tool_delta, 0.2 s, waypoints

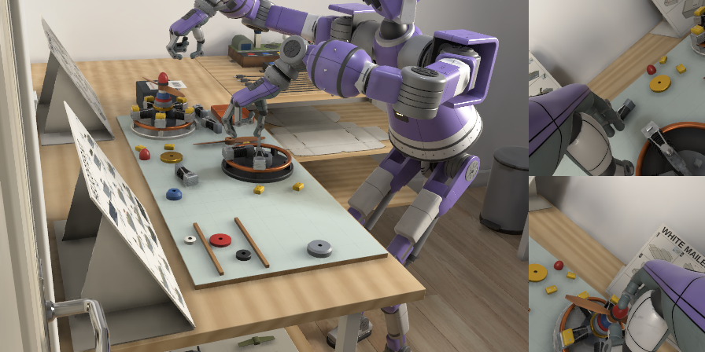R -189 461 1700, 0 100 -1, -88 0 -47, 12, tips 17 28 107, 18 66 108, 7 44 74, -10 40 66. L -15 543 1397, -3 100 0, 98 3 21, 41, tips 15 -19 124, 24 -74 126, 6 -74 126, -10 -40 66. Base. Camera 675, 2 43 90, 100 -6 0

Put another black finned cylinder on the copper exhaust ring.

R500500500t500500500i500500500m500500500r500500499 L498450515499500482501t500499500m500499500r500500500 B500500500
